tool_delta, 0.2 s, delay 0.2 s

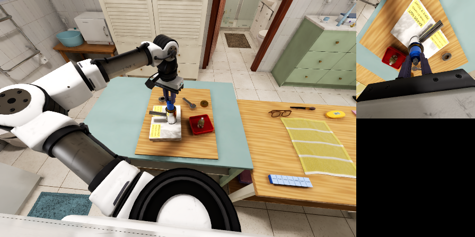R -36 420 429, 2 100 0, -86 1 52, 22. Camera 619, 0 79 61, 100 0 0

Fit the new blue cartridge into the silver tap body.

R500500504500499500478
